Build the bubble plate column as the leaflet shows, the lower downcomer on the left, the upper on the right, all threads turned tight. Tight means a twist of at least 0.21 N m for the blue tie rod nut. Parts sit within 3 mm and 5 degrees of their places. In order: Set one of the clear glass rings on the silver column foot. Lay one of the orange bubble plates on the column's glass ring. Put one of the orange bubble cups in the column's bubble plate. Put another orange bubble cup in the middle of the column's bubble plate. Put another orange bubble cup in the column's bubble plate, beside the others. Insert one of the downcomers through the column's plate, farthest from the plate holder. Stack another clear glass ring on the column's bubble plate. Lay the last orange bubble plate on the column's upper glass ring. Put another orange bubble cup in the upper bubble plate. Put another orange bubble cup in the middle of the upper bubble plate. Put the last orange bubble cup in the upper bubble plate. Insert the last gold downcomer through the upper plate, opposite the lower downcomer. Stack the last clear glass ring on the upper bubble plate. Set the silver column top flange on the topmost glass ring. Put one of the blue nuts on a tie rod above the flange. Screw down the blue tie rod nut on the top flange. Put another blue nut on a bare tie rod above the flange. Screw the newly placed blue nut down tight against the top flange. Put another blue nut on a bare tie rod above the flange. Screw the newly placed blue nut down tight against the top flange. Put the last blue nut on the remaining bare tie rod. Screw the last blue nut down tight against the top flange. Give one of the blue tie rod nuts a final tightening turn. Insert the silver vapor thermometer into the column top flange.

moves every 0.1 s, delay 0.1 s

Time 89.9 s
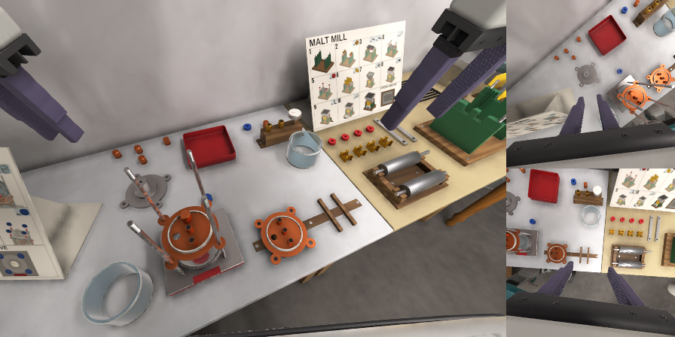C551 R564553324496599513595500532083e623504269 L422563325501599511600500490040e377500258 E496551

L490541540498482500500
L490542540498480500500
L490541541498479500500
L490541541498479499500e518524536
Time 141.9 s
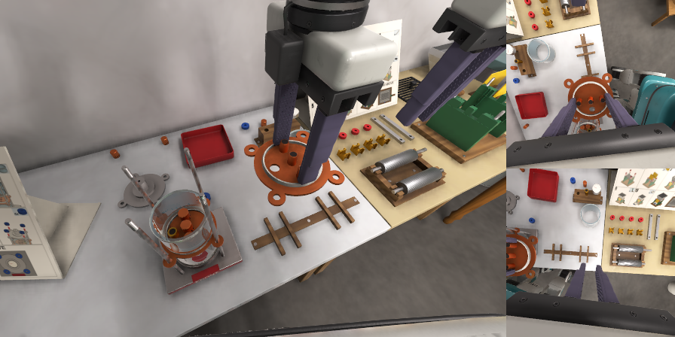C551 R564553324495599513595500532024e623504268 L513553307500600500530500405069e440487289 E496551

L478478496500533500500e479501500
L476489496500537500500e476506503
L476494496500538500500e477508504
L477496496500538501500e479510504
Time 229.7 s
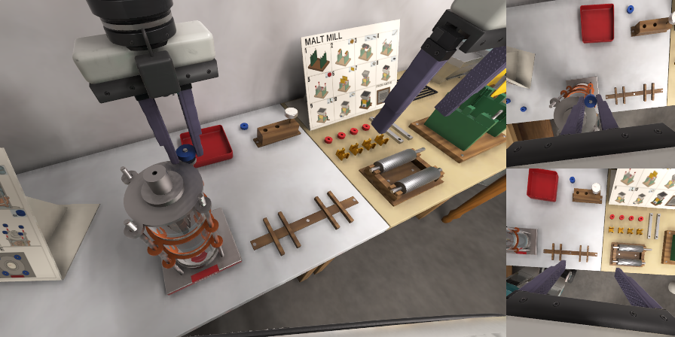C551 R564554324495599513595500533120e624512273 L473564315500600500598500522028e409484278 E496551

L500500500500554500500
L500500500500554500500e493515508
L500500500500555500500
L500500500500555500500e495514508
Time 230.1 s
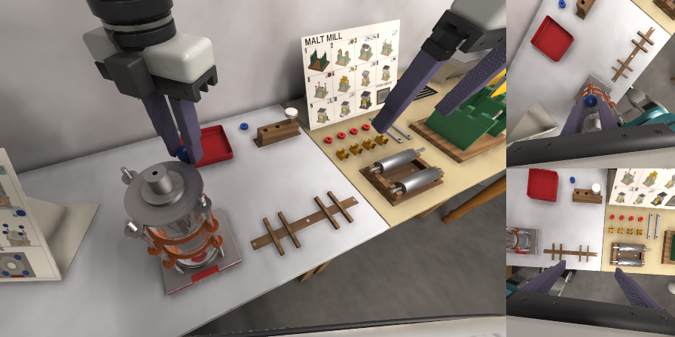C551 R564553324495599513595500533120e624512273 L473564315500600500582500442028e405491282 E496551

L500500500500555500500
L500500499500555500500e496513507
L500500499499555500500
L500500499500555500500e498512506
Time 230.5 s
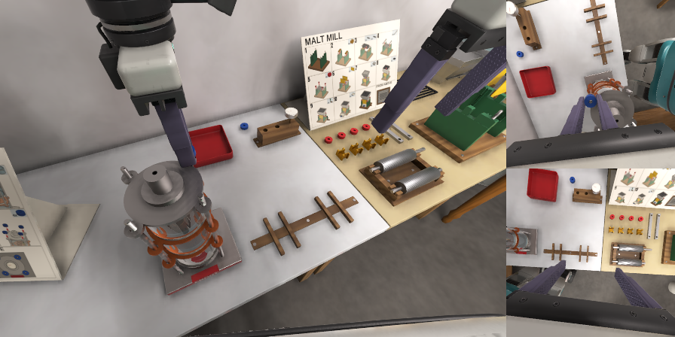C551 R564554324495599513595500533120e624512273 L472564315500600500511500401028e404497285 E496551

L500500499500554500500
L500500499499555500500e498512506
L500500499500555500500
L500500499500555500500e499511505
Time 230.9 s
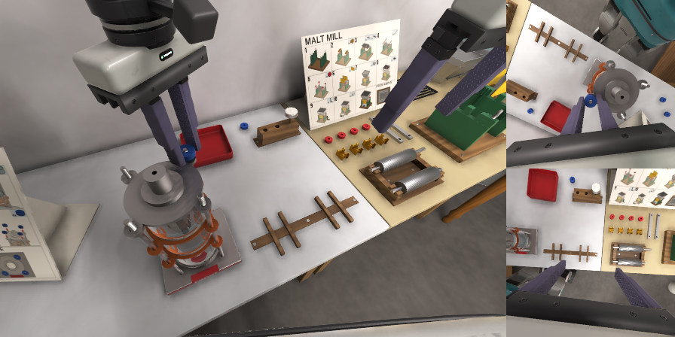C551 R564554324495599513595500533120e624512273 L472564315500600500434500425028e403503288 E496551

L500500499499555500500
L500500499499555500500
L500500499500555500500e500511505
L500500499500555500500
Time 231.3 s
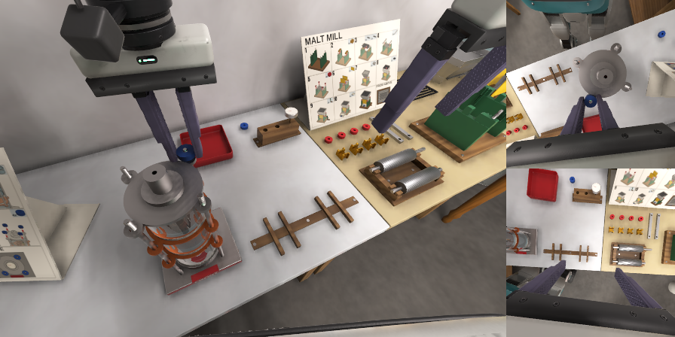C551 R564553324495599513595500533120e624512273 L473564315500600500400500499028e402508290 E496551

L500500499500554500500e501509504
L499500499500551500510
L499500499500532500508
hold
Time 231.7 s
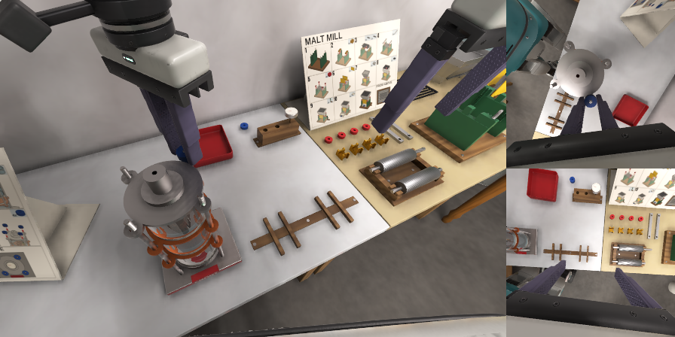C551 R564554324495599513595500533120e624512273 L473564315500600501428500569028e402512291 E496551

hold
L500500500500496500500
L501500500499476500500e501492498
L501500500499453500500
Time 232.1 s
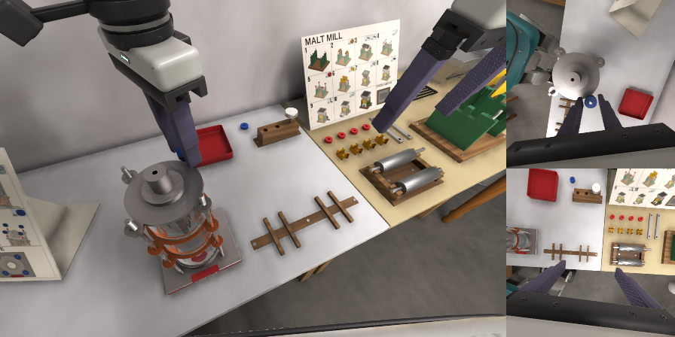C551 R564553324495599513595500533120e624512273 L472564314500600500425500567036e402511291 E496551

L500500500500443500500
L500500500500442500500e500489495
L500500500500442500500
L500499500500442500500e501486494
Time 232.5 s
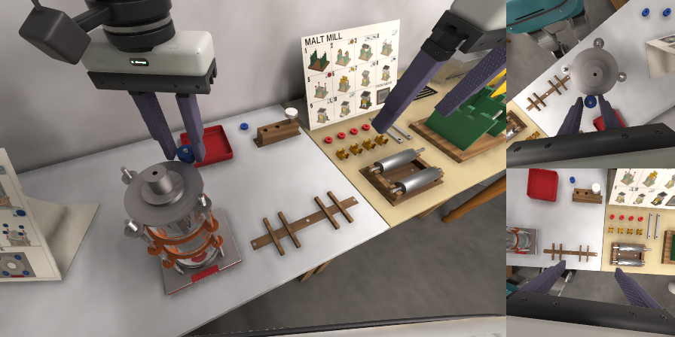C551 R564554324495599513595500533120e624512273 L473564314500600500401500488036e402506289 E496551

L500500500500443500500
L500500500500443500500e502487494
L500500500500442500500
L500499500500442500500e503486494
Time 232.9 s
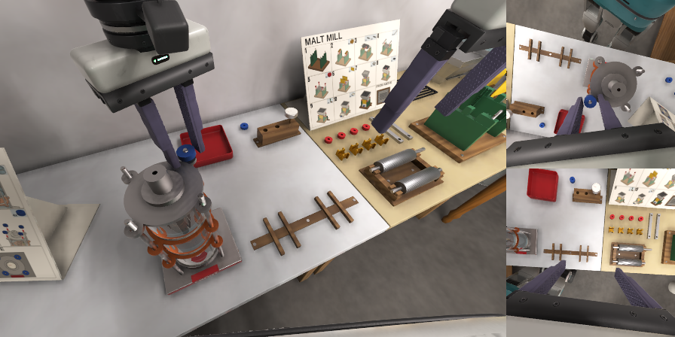C551 R564553324495599513595500533120e624512273 L472564314500600500446500416036e403500287 E496551

L500500500499442500500
L500500500499442500500e504486493
L500500500500442500500
L500500500500442500500e504485492
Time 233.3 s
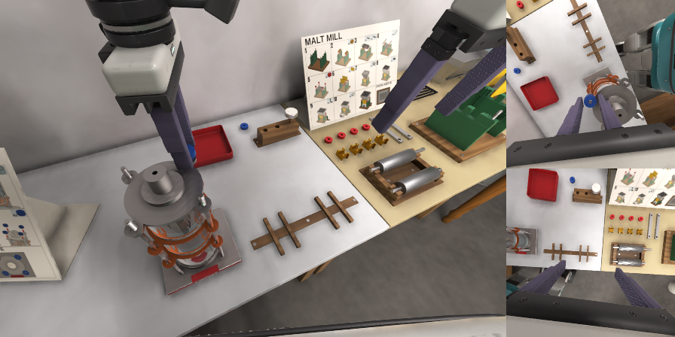C551 R564553324495599513595500533120e624512273 L472564315500600500532500405036e404494283 E496551

L500500500500442500500
L500500500500442500500e506485492
L500500499500443500500
L500500500500443500500e508484490
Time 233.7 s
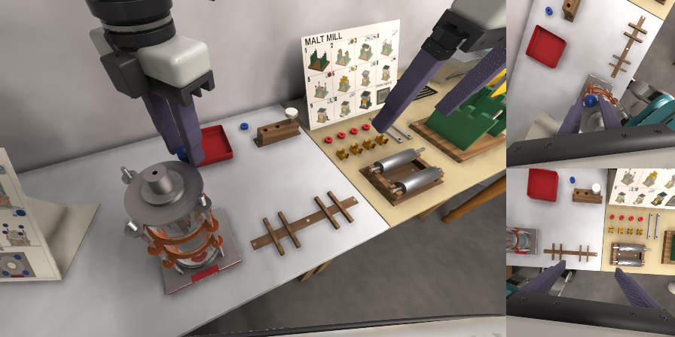C551 R564554324495599513595500533120e624512273 L473564315500600500594500465036e406488280 E496551

L500500500500442500500
L500499500500442500500e510483490
L500500500500442500500
L500500500500442500500
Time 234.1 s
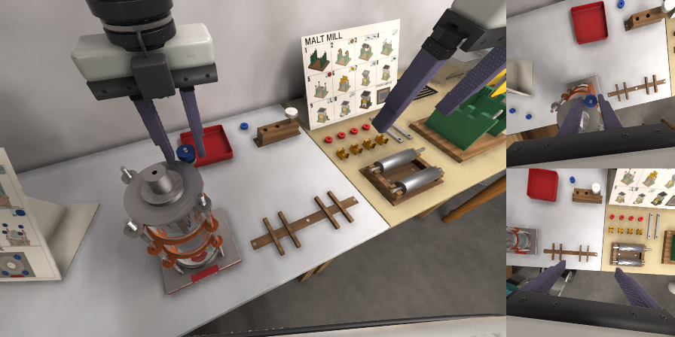C551 R564554324495599513595500533120e624512273 L472564315500600500587500550036e411481275 E496551

L500500500500442500500e505493494
L500499500500443500500e501498498
L500500500500443500500
L500500500500446500478
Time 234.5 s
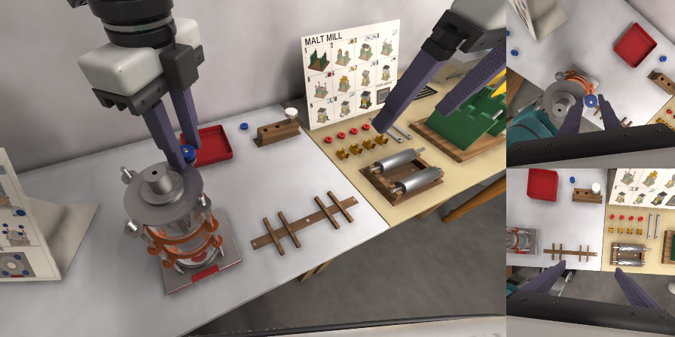C551 R564554324495599513595500533120e624512273 L472564314500600500516501599036e413478273 E496551

L501500500501466500500
hold
L499500500500499500500
hold
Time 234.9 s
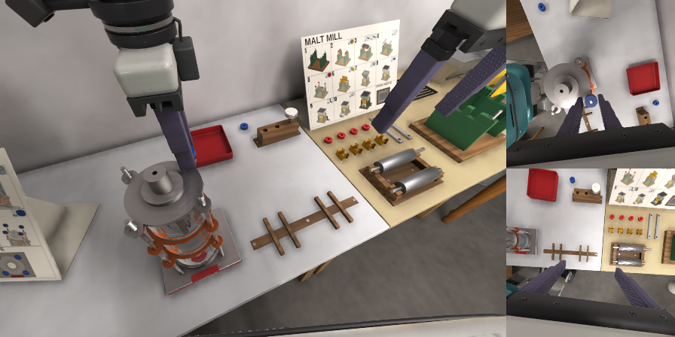C551 R564554324495599513595500533120e624512273 L473564315500600501475499597029e415475271 E496551

hold
hold
hold
L500500499499525500500
L500500499499549500500e488514510
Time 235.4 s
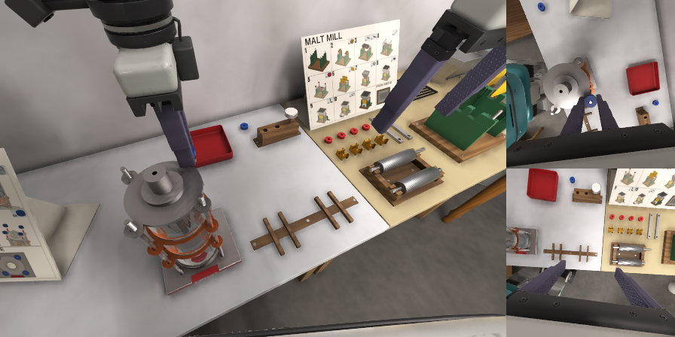C551 R564554324495599513595500533120e624512273 L472564315500600500490500600029e414477273 E496551

L500500499499558500500
L500500499499558500500e487517512
L500500499499558500500
L500500499499558500500e491517511
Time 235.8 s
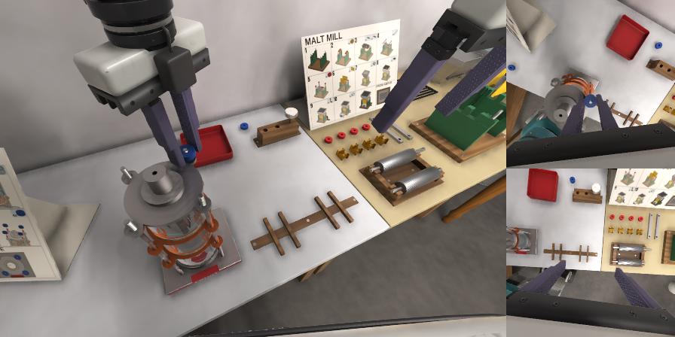C551 R564554324495599513595500533120e624512273 L473565315500600501571500571029e408484278 E496551

L500500499499558500500
L500500499500558500500e493516509
L500500500500557500500
L500500500499557500500e496514509
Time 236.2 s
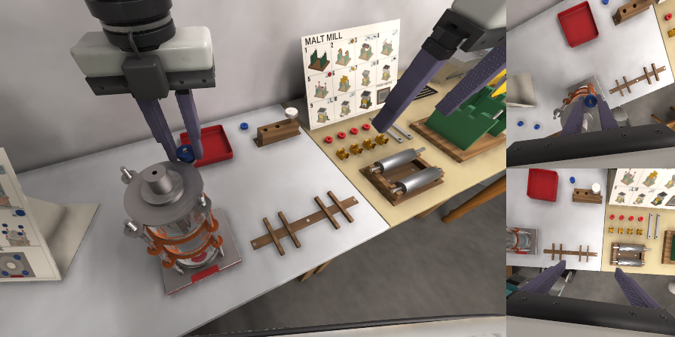C551 R564553324495599513595500533120e624512273 L473564315500600500600500490029e405491282 E496551

L500500500500558500500
L500500500500558500500
L500500500500558500500e497513507
L500500499500558500500
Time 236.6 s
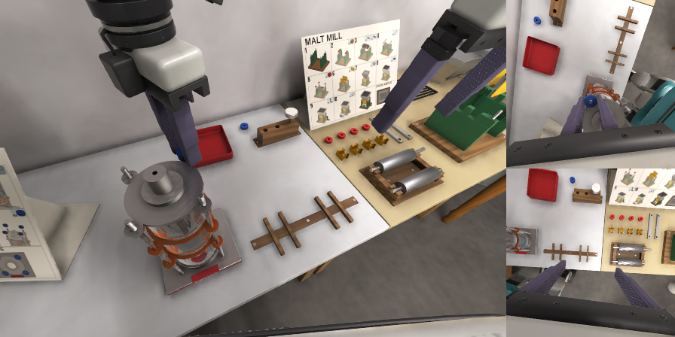C551 R564554324495599513595500533120e624512273 L473565315500600500555500417029e403498285 E496551

L500500499500558500500e498512506
L500500499500558500500
L500500499500558500500e499512505
L500500499500558500500
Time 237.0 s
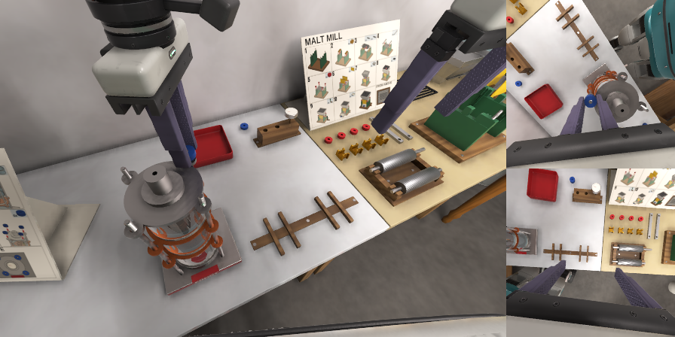C551 R564554324495599513595500533120e624512273 L472565315500600500471500404029e403503288 E496551

L500500499500558500500e499511505
L500500499500558500500
L500500499500558500500
L500500499500558500500e500510504
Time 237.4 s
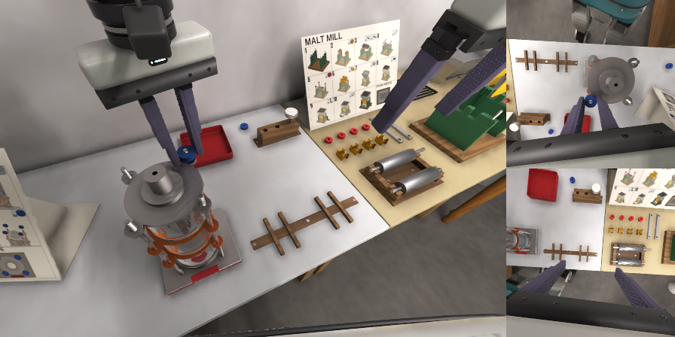C551 R564554324495599513595500533120e624512273 L472565315500600500407500462029e402509291 E496551

L500500499500558500500
L500500499500558500500
L500500499500558500500e500510503
L500500499500554500510
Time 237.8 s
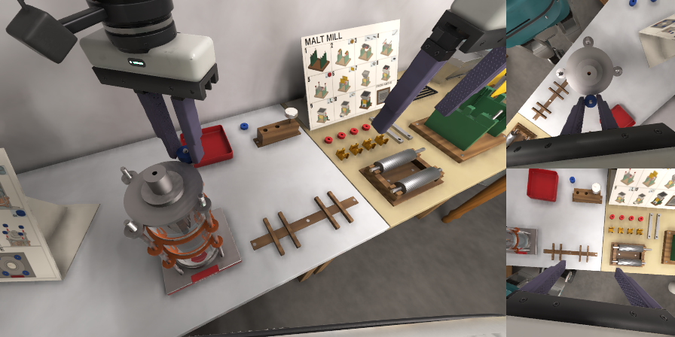C551 R564554324495599513595500533120e624512273 L473565315500600500412500548029e403513292 E496551

L499500499500534500508
hold
hold
L500500500500496500500
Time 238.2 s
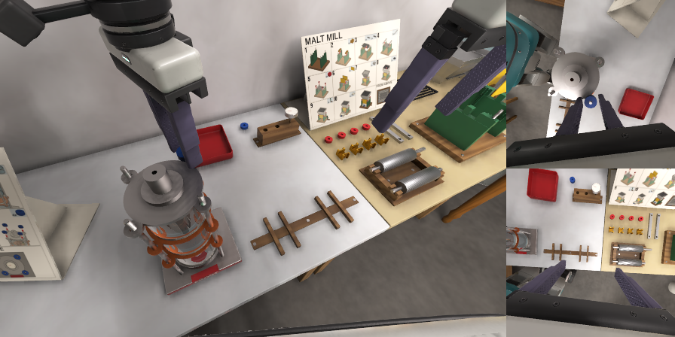C551 R564553324495599513595500533120e624512273 L472564315500600500430500572037e403515293 E496551

L501500500499475500500e500493498
L501500500499453500500
L500499500500444500500
L500500500501442500500e498489495
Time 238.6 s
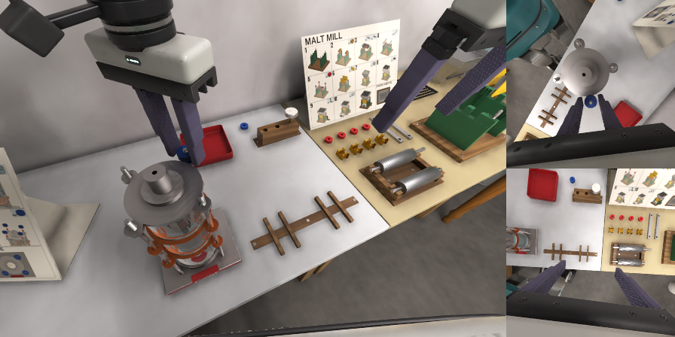C551 R564553324495599513595500533120e624512273 L472564315500600500402500521037e403512292 E496551

L500500500500442500500
L500500500500442500500e500488495
L500500501500442500500
L500500500500442500500e500488495
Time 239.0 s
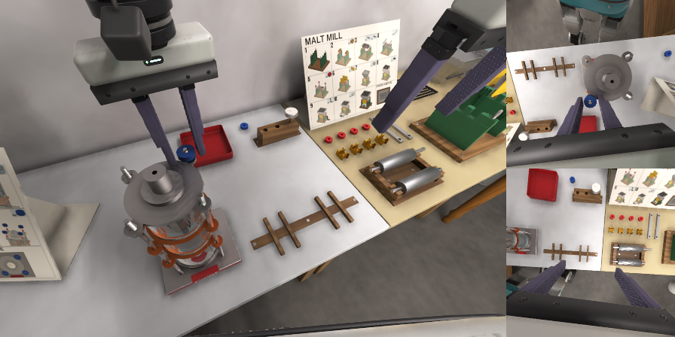C551 R564553324495599513595500533120e624512273 L473564315500600500422500437037e402507290 E496551

L500500500500442500500
L500500500500443500500e501487494
L500500500500443500500
L500499500500442500500
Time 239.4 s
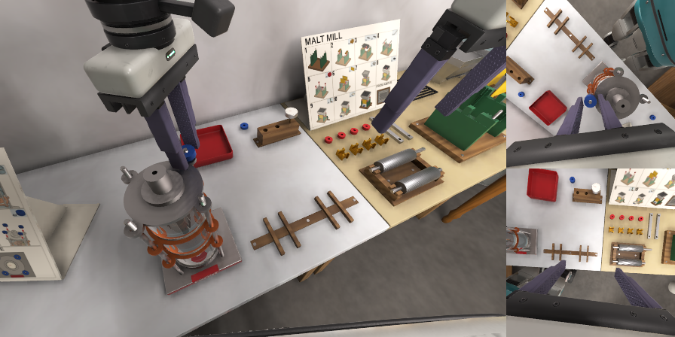C551 R564553324495599513595500533120e624512273 L472564315500600500499500400037e403502287 E496551

L500500499500442500500e502486494
L500500500500442500500
L501500500500442500500e503486493
L500500500500442500500
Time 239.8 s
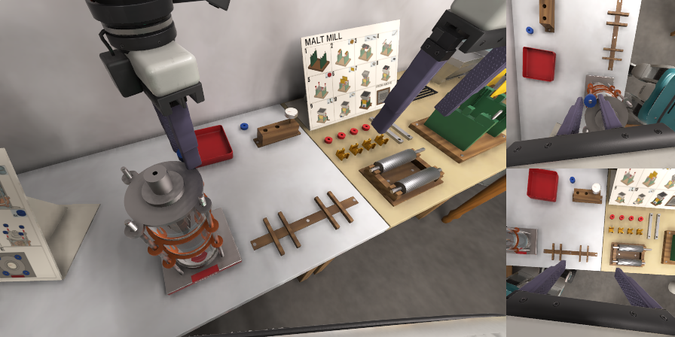C551 R564554324495599513595500533120e624512273 L473565315500600500577501436037e404496285 E496551

L500499500500442500500e504485491
L500500500500442499500
L500500500500442499500e505485491
L500500500499443500500
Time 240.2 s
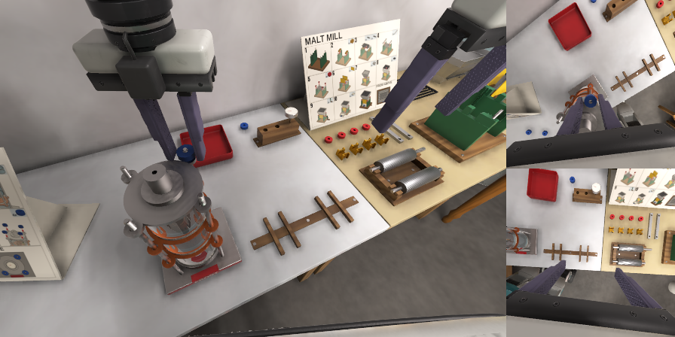C551 R564553324495599513595500533120e624512273 L472565315500600500598500519037e406489281 E496551

L500500500500443500500e508483491
L500500500500442500500
L500500499500442500500e510483489
L500500500500442500500
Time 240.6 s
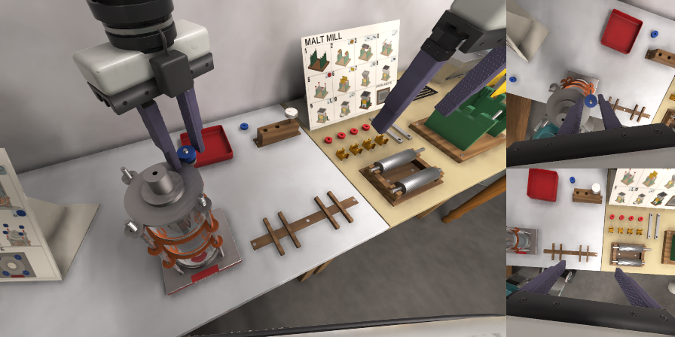C551 R564554324495599513595500533120e624512273 L472565315500600500547500588037e410482277 E496551

L500499500500442500500e512483487
L500499500500446500478
L500500500500467500500
hold
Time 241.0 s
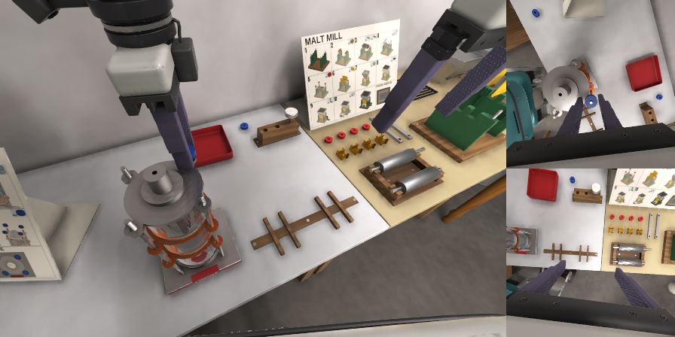C551 R564554324495599513595500533120e624512273 L472564315500600500476500597037e414476272 E496551

L500500500501499500500
L500500499
hold
hold
hold
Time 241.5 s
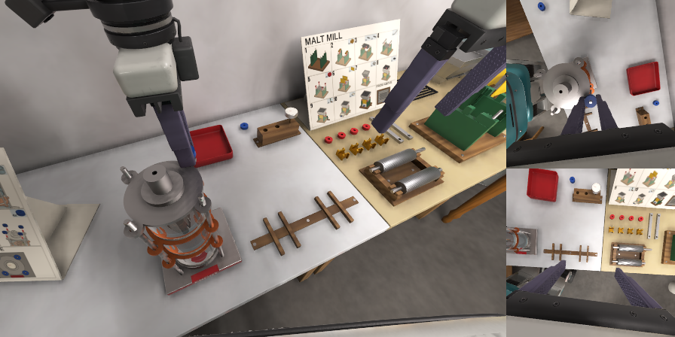C551 R564554324495599513595500533120e624512273 L473565315500600500475500597027e414476272 E496551

L500500499500525500500
L500500499500550500500e489514510
L500500499500558500500
L500500499500558500500e488517512
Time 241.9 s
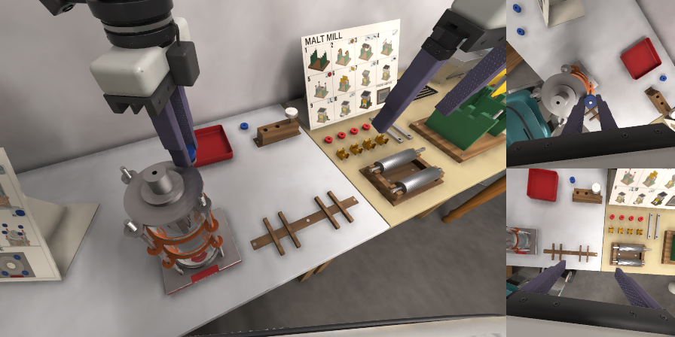C551 R564553324495599513595500533120e624512273 L473564315500600500533500594027e411481275 E496551

L500500499500558500500
L500500499500559500500e491516510
L500500499499558500500
L500500499499558500500e493516509
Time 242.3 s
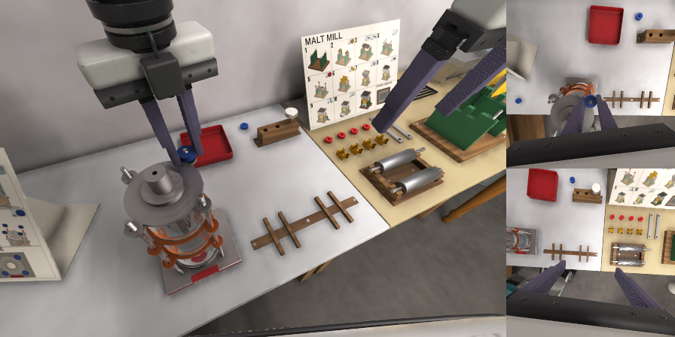C551 R564554324495599513595500533120e624512273 L473565315500600500594500534027e406488280 E496551

L500500499500558500500
L500500499500558500500e495515509
L500500499500558500500
L500500499500558500500e497514508
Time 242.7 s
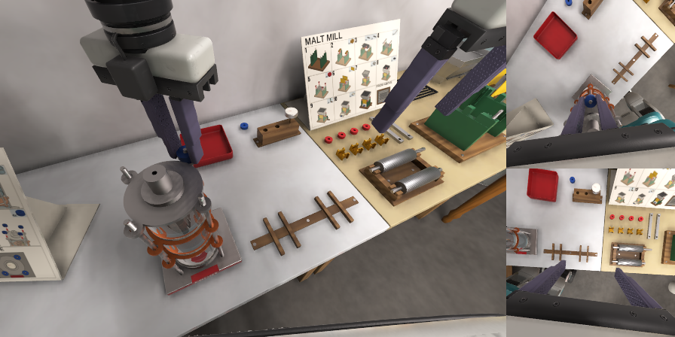C551 R564554324495599513595500533120e624512273 L473565315500600500586500448027e404495284 E496551

L500500499500558500500
L500500499500558500500e498514507
L500500499500558500500
L500500499500558500500e499512506
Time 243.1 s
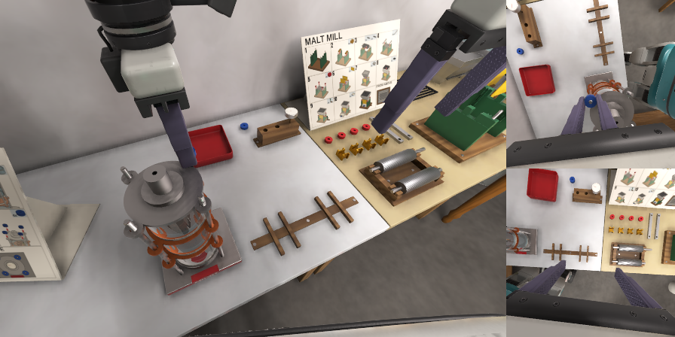C551 R564554324495599513595500533120e624512273 L473565315500600500514500401027e403502287 E496551

L500500499500558500500
L500500499500558500500e500511505
L500500499500558500500
L500500499500558500500
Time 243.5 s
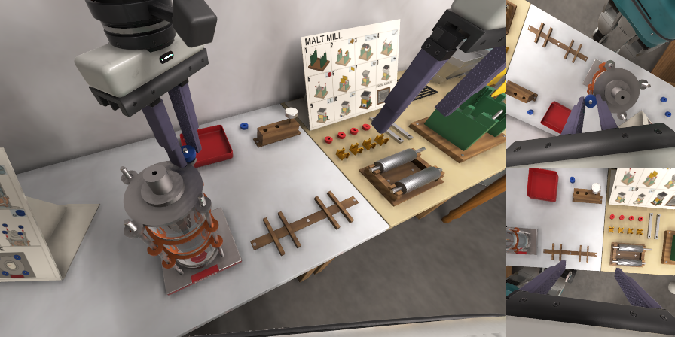C551 R564553324495599513595500533120e624512273 L473565315500600500432500426027e402507289 E496551

L500500499500558500500e501510505
L500500499500558500500
L500500499500558500500e501509504
L500500499500558500500
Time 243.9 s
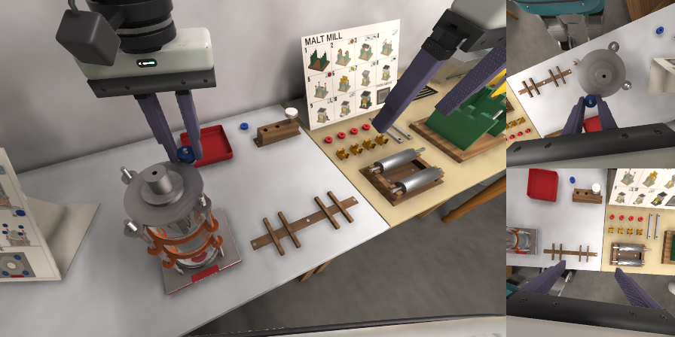C551 R564554324495599513595500533120e624512273 L473565315500600500400500506027e402511291 E496551

L500500499500558500500
L500500499500554500510e501508503
L500500499500533500500
L499500499500511500500
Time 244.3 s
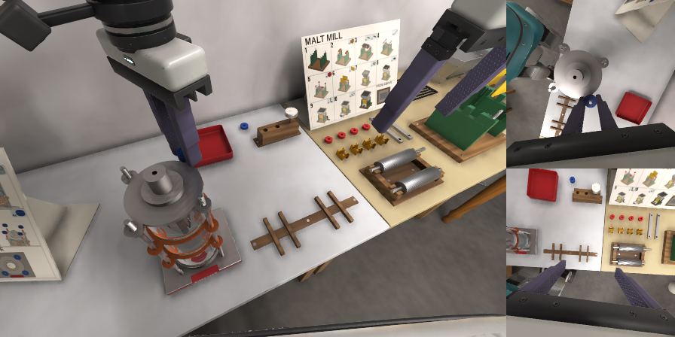C551 R564554324495599513595500533120e624512273 L473565315500600500429500571027e403515293 E496551

hold
hold
hold
L501500501500496500500
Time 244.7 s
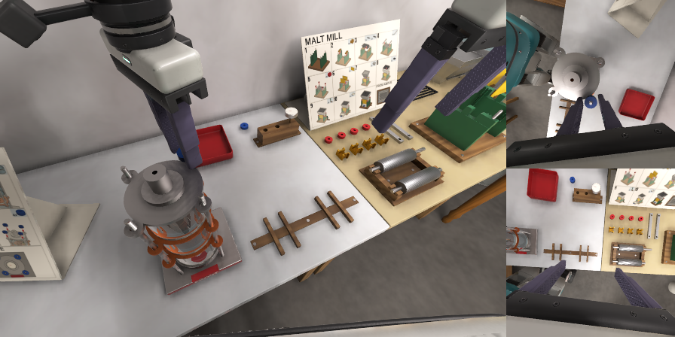C551 R564553324495599513595500533120e624512273 L472565314500600500430500572037e403515293 E496551

L501500501500476500500
L500500500500454500500
L500500500500444500500e497489495
L500500500500442500500
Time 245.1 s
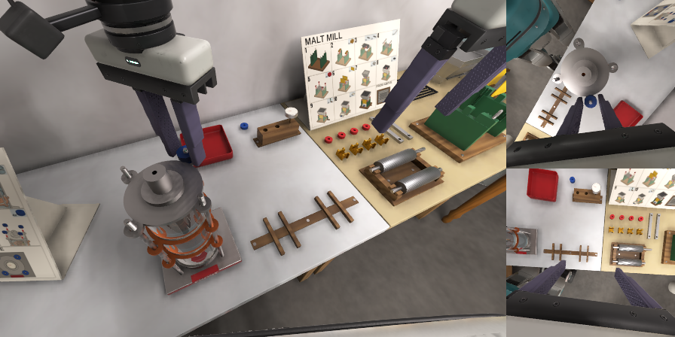C551 R564553324495599513595500533120e624512273 L473565315500600500402500521037e402512292 E496551

L500500500500442500500
L500500500500442500500e500488495
L500500500500442501500
L500499500500442500500
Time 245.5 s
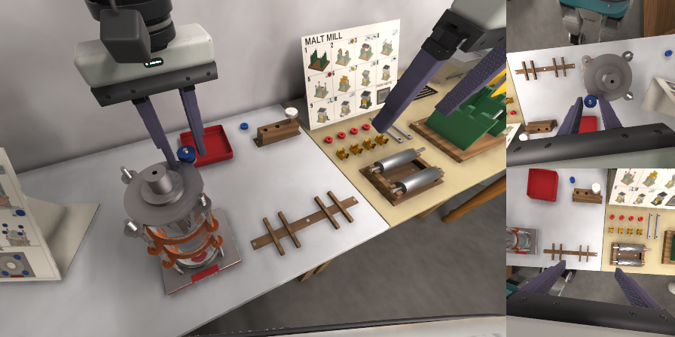C551 R564553324495599513595500533120e624512273 L473565315500600500422500438037e402507290 E496551

L500500500500442500500e500488495
L500500500500442500500
L500500499500442500500e502486494
L500500500500442500500
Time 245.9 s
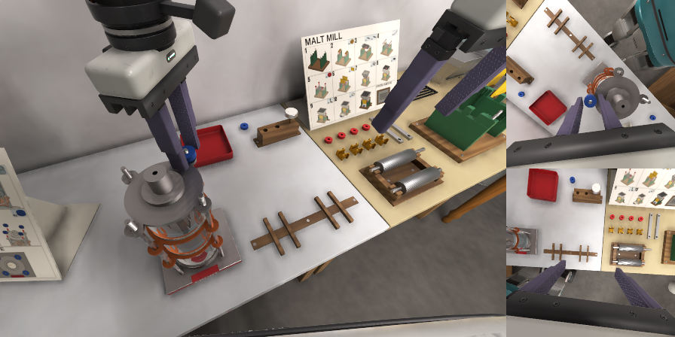C551 R564554324495599513595500533120e624512273 L472565314500600500499500400037e403502287 E496551

L500499500500442500500e502487494
L500500500500442500500
L500500500500442500500e503486493
L500500500499442500500
